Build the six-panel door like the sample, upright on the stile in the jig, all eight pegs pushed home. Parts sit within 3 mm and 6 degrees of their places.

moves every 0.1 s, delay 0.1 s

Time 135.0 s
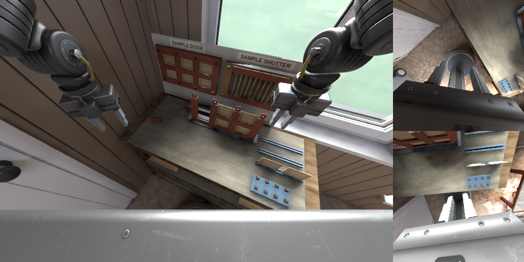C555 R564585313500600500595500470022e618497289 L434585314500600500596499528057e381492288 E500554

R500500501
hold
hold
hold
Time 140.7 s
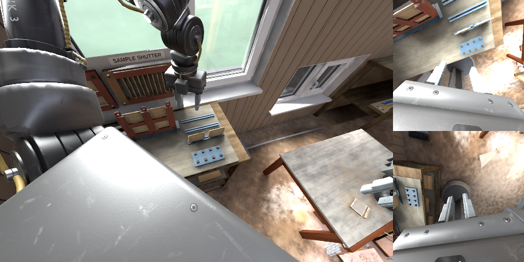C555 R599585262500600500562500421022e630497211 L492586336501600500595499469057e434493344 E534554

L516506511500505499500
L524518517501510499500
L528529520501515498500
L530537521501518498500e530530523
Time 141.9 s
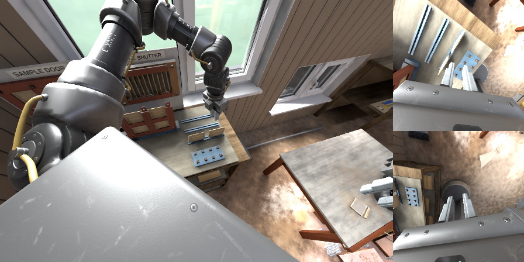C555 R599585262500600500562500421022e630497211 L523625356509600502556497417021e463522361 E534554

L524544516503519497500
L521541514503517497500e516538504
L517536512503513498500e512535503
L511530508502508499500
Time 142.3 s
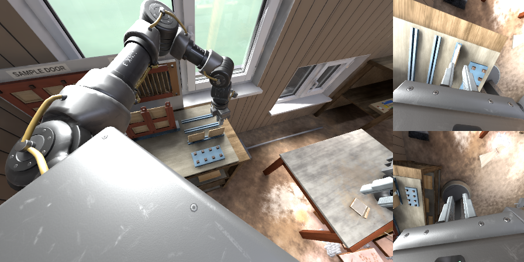C555 R599585262500600500562500421022e630497211 L532642363512599503533499406021e472537363 E534554

L506523505501504499500
L503512502501502499500
L501504500
hold
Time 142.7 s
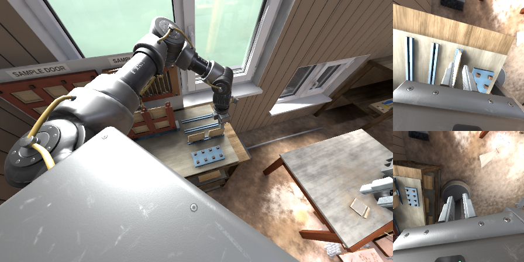C555 R599585262500600500562500421022e630497211 L535651364514599504527500404021e475546363 E534554

hold
L499509500
L499517500500499500500
L499521500e502519500
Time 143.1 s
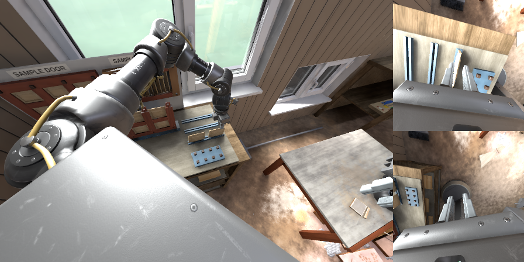C555 R599585262500600500562500421022e630497211 L535654364513599504527500404021e476548363 E534554

L501517501e499521501
L500510500e499515502
hold
hold
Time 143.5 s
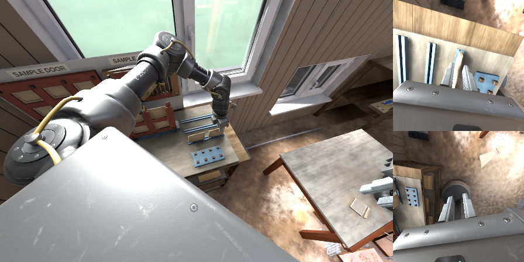C555 R599585262500600500562500421022e630496211 L535659364513599504528500404021e475554363 E534554

L500499500500500500480
hold
hold
hold
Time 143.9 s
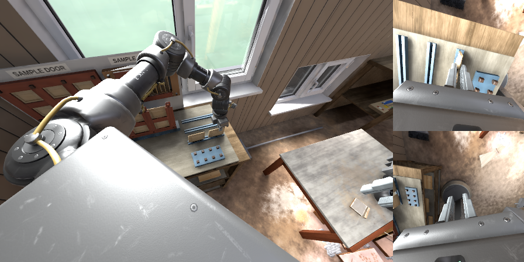C555 R599585262500600500562500421022e630497211 L535659365513599504528500404006e475554363 E534554

hold
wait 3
L499489497
L497478492498500500500
L488477478492499498500
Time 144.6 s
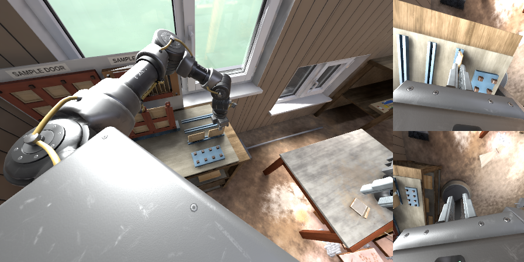C555 R599585262500600500562500421022e630497211 L534656364513599504528500404005e475553363 E534554

L476484466486497495500
L465490462483496493500
L457493466483495492500
L452494473485495491500
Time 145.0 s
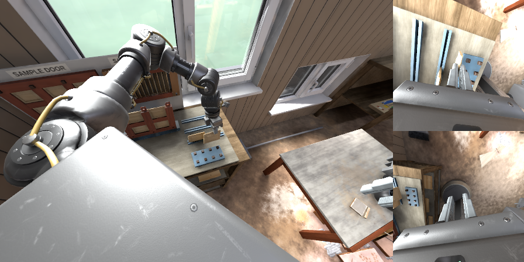C555 R599585262500600500562500421022e630497211 L521649349522596484532477408005e453551367 E534554

L449494479487495491500e424505496
L447493485490495492500
L448493490493495493500
L447492494496495494500
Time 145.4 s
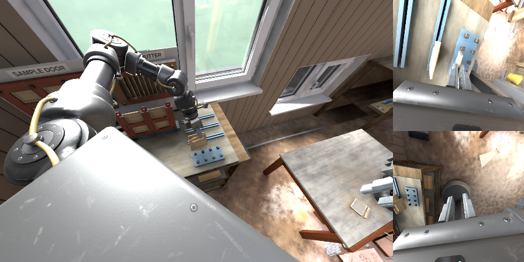C555 R599585262500600500562500421022e630497211 L502647343533590473534461414005e429553366 E534554

L446491497498496495500
L446490499499496496500
L446490500500496497500
L446488501502497498500
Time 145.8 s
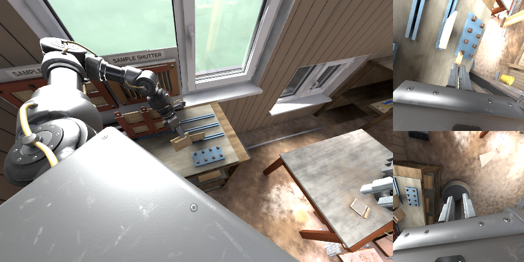C555 R599585262500600500562500421022e630497211 L477643342542587473537457418005e393554350 E534554

L446486503503497499500
L447485503503498500500
L447484503504498501500
L448482504505499501500
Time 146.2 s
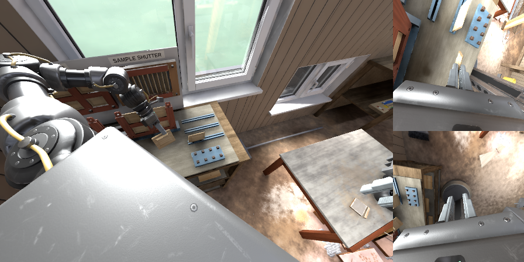C555 R599585262500600500562500421022e630497211 L455636344544587480540460417005e373556330 E534554

L448480505505499502500e471512452
L448478505506500504500e478511460
L449477506506501505500e483499466
L450474507506502505500e487486470
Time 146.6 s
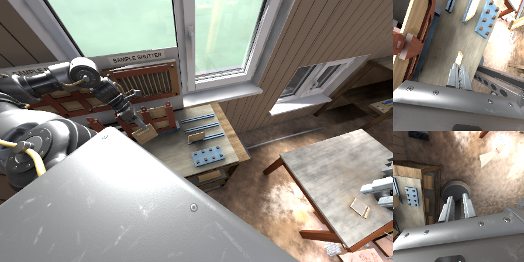C555 R599585262500600500562500421022e630497211 L436628346542590487541468415005e364560315 E534554

L451472507506502506500e489480475
L453470509507503507500e493473479
L453469510507505508500e494469483
L454465512507506510500e498463488
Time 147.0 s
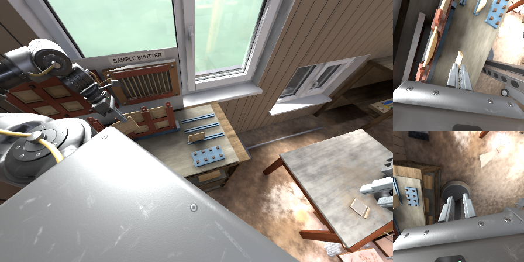C555 R599585262500600500562500421022e630496211 L415617349534594494540480411005e358552303 E534554

L458465514507507511500e502459493
L463468516507507511500e505459496
L469472518506507510500e507463500
L476483518504506508500e508471505
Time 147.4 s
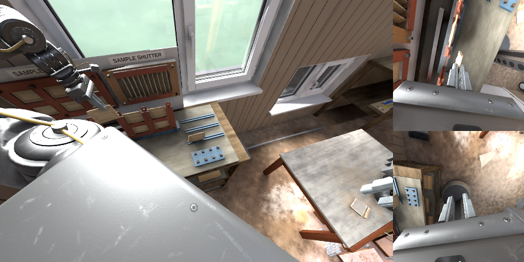C555 R599585262500600500562500421022e630496211 L398603354520598501533494406005e358536299 E534554

L484494515503505506500e508478507
L491500510502503504500
hold
hold
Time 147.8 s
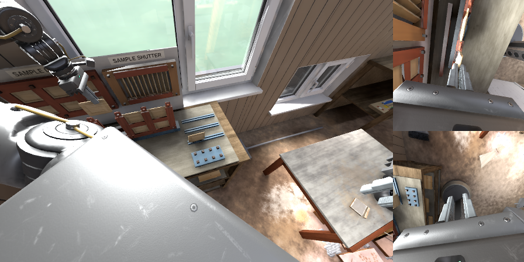C555 R599585262500600500562500421022e630497211 L392600360513599504528500404005e361527300 E534554

hold
L501501500
L500503500500501500500e502495500
L500510500e503491500
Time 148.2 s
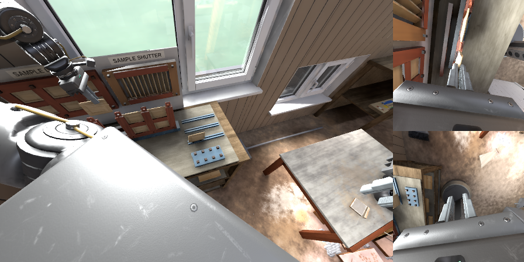C555 R599585262500600500562500421022e630497211 L392601360513599504527500404005e361527301 E534554

L500516499e503492501
L500519499e503493502
L500520500e502498503
L500520500
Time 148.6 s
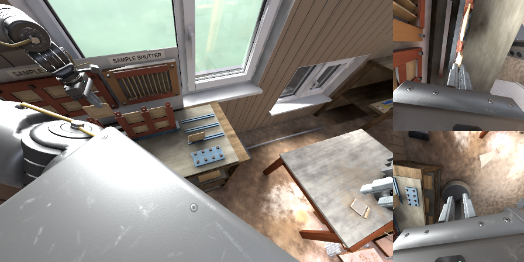C555 R599585262500600500562500421022e630497211 L392607360513599504527500404005e362524301 E534554

L500521500
L500527500
L500535500
L500541500
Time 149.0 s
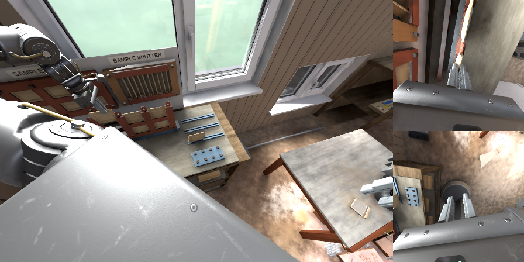C555 R599585262500600500562500421022e630496211 L392618360513599504527500404005e362526303 E534554

L500544500
L500544500
L500544499
L500539499
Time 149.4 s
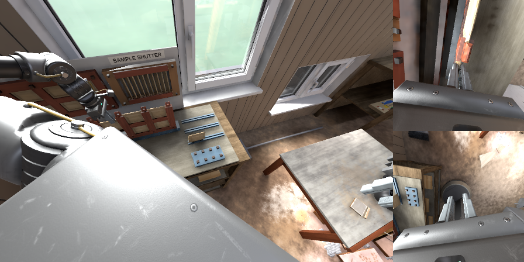C555 R599585262500600500562500421022e630496211 L392636360513599504527500404005e363533309 E534554

L500533500
L500526500
L500519500
L500510499
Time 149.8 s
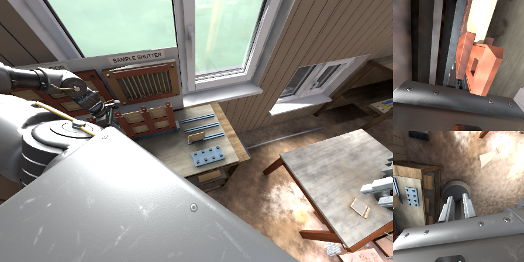C555 R599585262500600500562500421022e630496211 L392650360513599504527500404005e364539314 E534554

hold
hold
L500501500
L500501500499500500517
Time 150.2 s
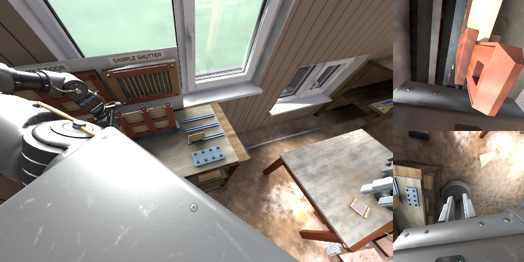C555 R599585262500600500562500421022e630496211 L392651360513599504527501404005e364540315 E534554

hold
hold
hold
L500498500
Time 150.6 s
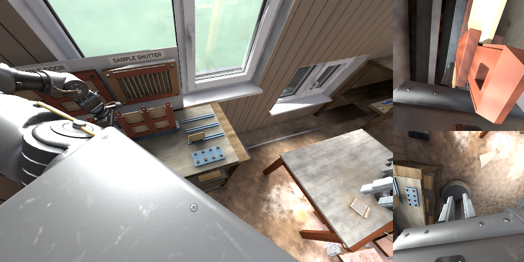C555 R599585262500600500562500421022e630496211 L392651360513599503527500404022e365540315 E534554

L500489500
L501480497e495493488
L505476485
L510478471
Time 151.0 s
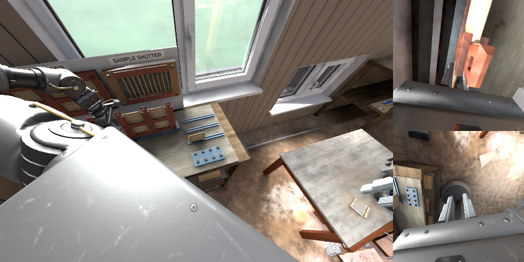C555 R599585262500600500562500421022e630497211 L392646359513599504527500404022e364538313 E534554

L515484462
L520492462500499500500
L523504472
L524513483
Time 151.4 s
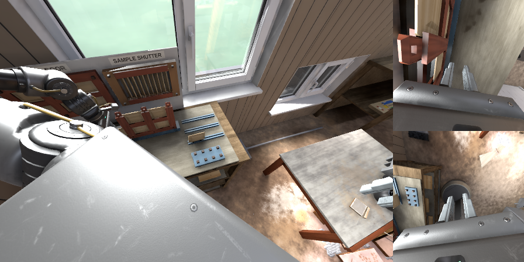C555 R599585262500600500562500421022e630497211 L399641345513599504528501404022e361532305 E534554

L520515490
L515512493500501500500
L508506495
hold
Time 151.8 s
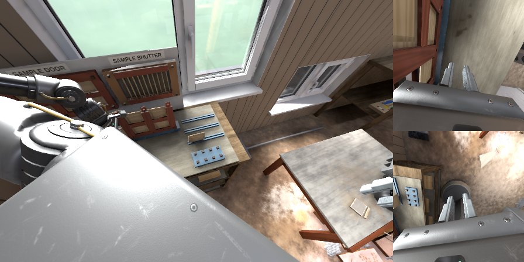C555 R599585262500600500562500421022e630497211 L406647340513599504527500404022e362535308 E534554

L500499499
hold
hold
B500500508
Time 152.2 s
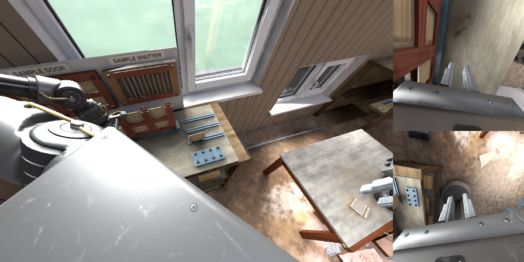C555 R599585262500600500562500421022e630497211 L407647339513599504527500404022e362535309 E534554

L500500500 B500500522
L499500499 B500500539
R498499501 B500500552
B500500563
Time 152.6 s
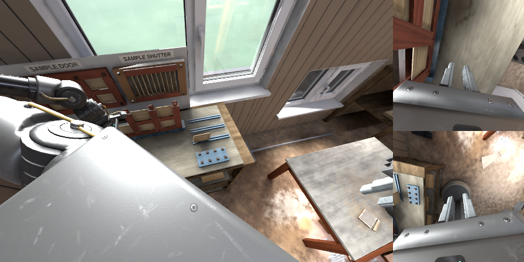C555 R599585262500600500562500421022e630497211 L406647339512599504527500404022e362535309 E534554

R499500501 L499500500 B500500569
L499500499 B500500572
R500500500 B500500570
B500500565
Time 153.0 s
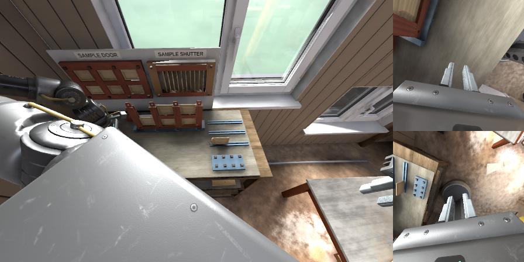C555 R599585262500600500562500421022e630497207 L406647339513599504527500404022e365535312 E534554

B500500555
B500500543
R501500499 L501500501 B500500529
L502499501 B500500513
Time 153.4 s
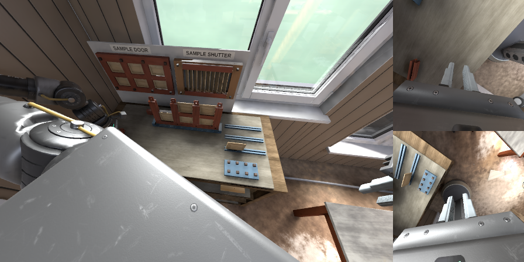C555 R599585262501600500562499421022e630497211 L406647339513599504527500404022e362535308 E534554

R502500498
L502499500
L501500500
hold
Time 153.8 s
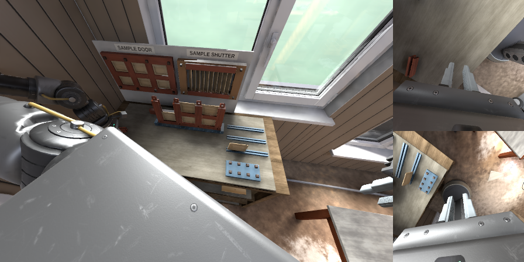C555 R599585262500600500562500421022e630497211 L406647340513599504527500404022e362535309 E534554

hold
L494494507500501500514
L488490515500502500500
L481496525499504500500
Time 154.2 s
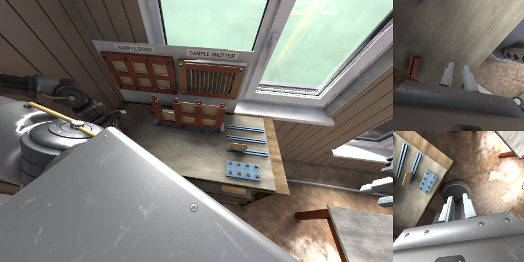C555 R599585262500600500562500421022e630497211 L405645341513599504526500403030e362535308 E534554

L476506534499505499500
L473513539499506497500
L472517540499506496500
L473520539500506497500
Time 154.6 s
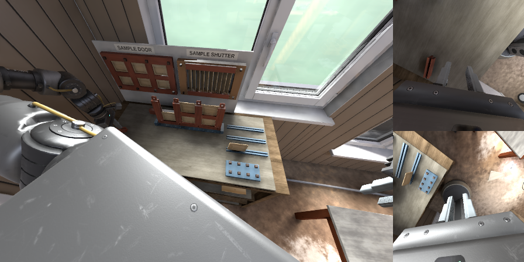C555 R599585262500600500562500421022e630497211 L395648356516599501519498402036e363537312 E534554

L476520538501506497500
L479520534502506497500
L482520528502505498500
L487520520502503500500
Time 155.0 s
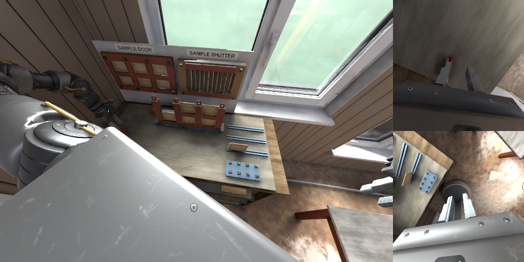C555 R599585262500600500562500421022e630497211 L386656371521598500510498401036e367546322 E534554

L493517512
L497510505501501501500
hold
hold
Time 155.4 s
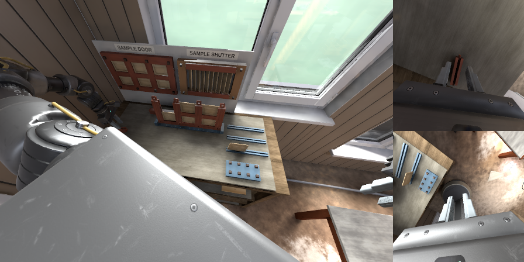C555 R599585262500600500562500421022e630497211 L383662375521598501507500400036e370552327 E534554

hold
L500507499
L500515499
L501518499
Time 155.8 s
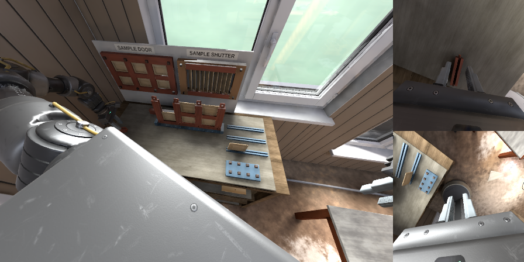C555 R599585262500600500562500421022e630497211 L383664375520598501507500400036e370552327 E534554

L501517500
L500516500
L499513499
L500508500
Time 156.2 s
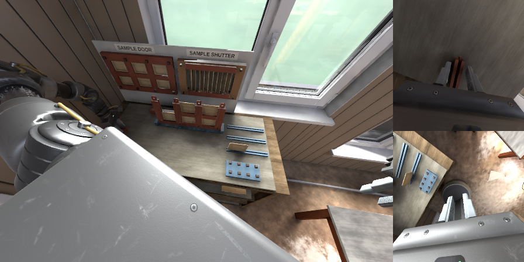C555 R599585262500600500562500421022e630497211 L383672375520598501507500400036e373557330 E534554

hold
hold
L500499500500500500464
hold
hold
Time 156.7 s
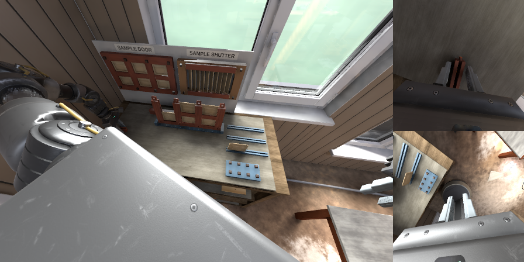C555 R599585262500600500562500421022e630497211 L383673375520598501507500400032e373558330 E534554

hold
hold
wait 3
L502488499
L507476498
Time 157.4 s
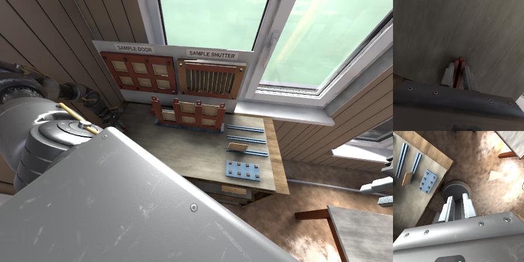C555 R599585262500600500562500421022e630497211 L383673375520598501507500400021e373558330 E534554

L523475492498501499500
L541482487496502499500
L552488486495502499500
L555491488495502499500
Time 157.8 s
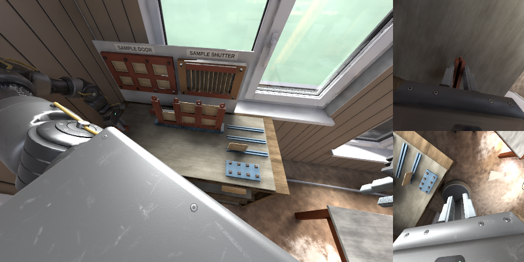C555 R599585262500600500562500421022e630497211 L392664372521598499506497400021e371553328 E534554

L557494490495503500500
L557494492495503500500
L557492494495503500500
L557491496496503500500
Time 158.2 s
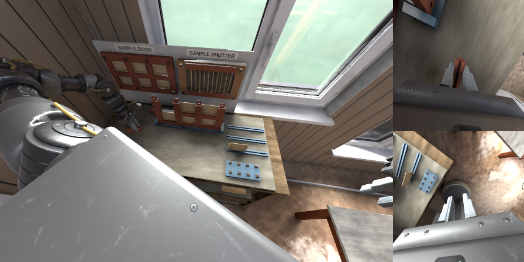C555 R599585262500600500562500421022e630497211 L418660367521597490502490401021e376558333 E534554

L556489497496503501500e523517524
L555486498496504501500
L555482500496504500500
L554480499496504499500
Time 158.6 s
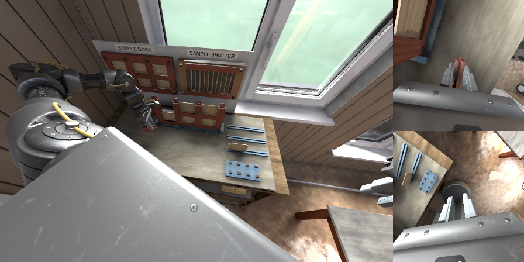C555 R599585262500600500562500421022e630497211 L439656366520597485498485401021e383563341 E534554

L552476499497505498500
L549471499499505498500e530496523
L545464500501505497500e525484520
L539458503502504496500e519477515
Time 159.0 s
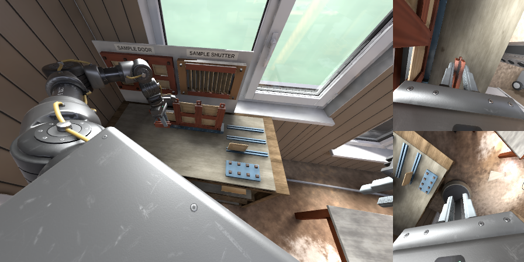C555 R599585262500600500562500421022e630497211 L463644365520596480490482402021e398564352 E534554

L528453508504504495500e511470511
Re500501500 L517450514506503495500e505466505
L501453524507502497500e498467499
L489458532508501499500e497467496
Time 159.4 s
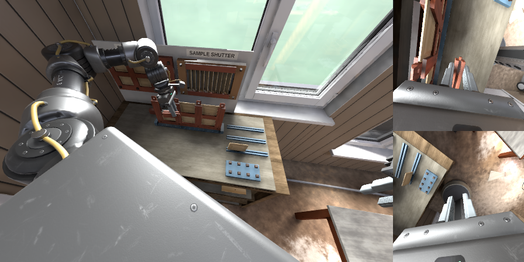C555 R599585262500600500562500421022e630497211 L473627369525596484485488402021e401554355 E534554

L481469537507501502500e497470497
L479480537506500504500e502476499
L482492531505500504500e506481501
L486501523504500504500e504489501
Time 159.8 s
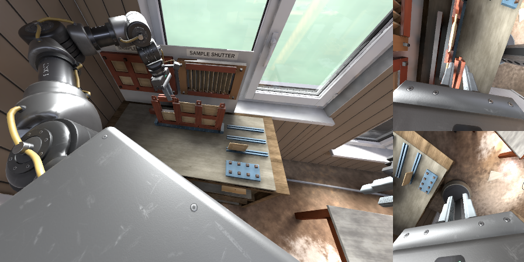C555 R599585262500600500562500421022e630497211 L467613383524597493483497401021e400542354 E534554

L492502512e503495501
Le501498500
hold
hold
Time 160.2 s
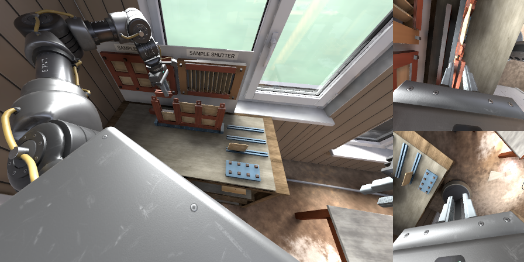C555 R599585262500600500562500421022e630497211 L463614389521598496483500401021e401539354 E534554

L500501500499500501500
L500504500
L500509500499500501500e505496502
L500514500
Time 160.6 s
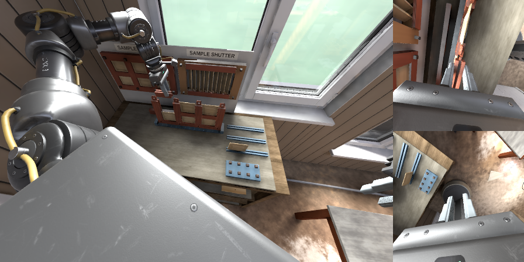C555 R599585262500600500562500421022e630497211 L463614389520598496483499401021e402539354 E534554

L500516500
L500518499
L500518500
L500518500
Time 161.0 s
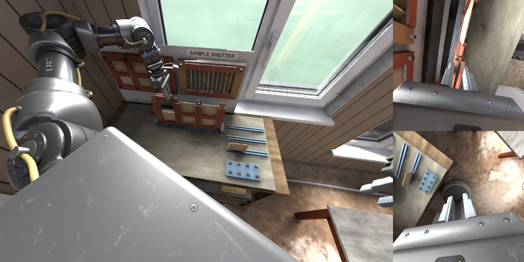C555 R599585262500600500562500421022e630497211 L463621389519598495483498401021e403540355 E534554

L500520500
L500523500
L499529500
L500533500
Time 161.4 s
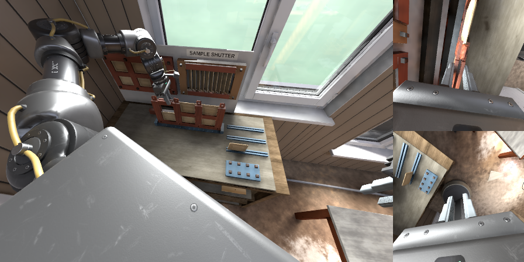C555 R599585262500600500562500421022e630497211 L463630389519598495483498401021e404544356 E534554

L500532500
L500527500
L500521499
L500516499
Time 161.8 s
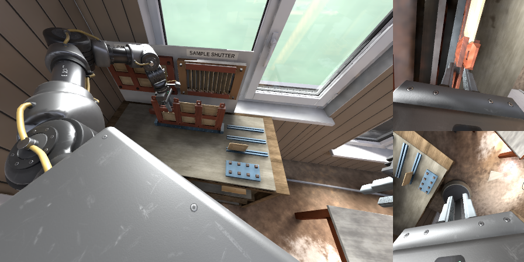C555 R599585262500600500562500421022e630497211 L463643389519598495483498401021e406549357 E534554

L500508500
hold
hold
hold
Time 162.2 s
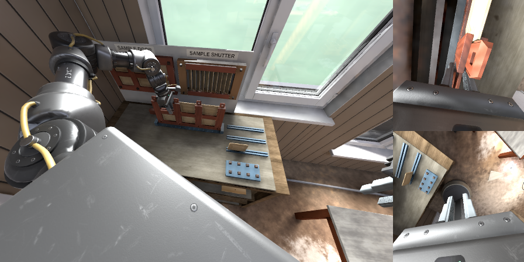C555 R599585262500600500562500421022e630497211 L463647389520598496483499401021e406551358 E534554

L500502500499500500517
hold
hold
L500501500
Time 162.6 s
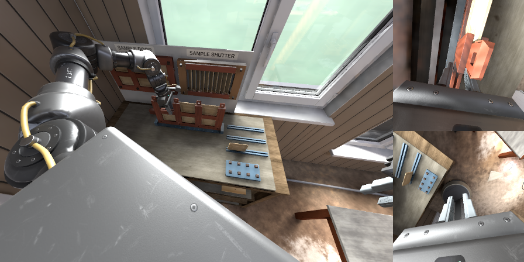C555 R599585262500600500562500421022e630497211 L463647389519598495483498401038e407551358 E534554

L500497500
L500486500
L500475498
L498470486
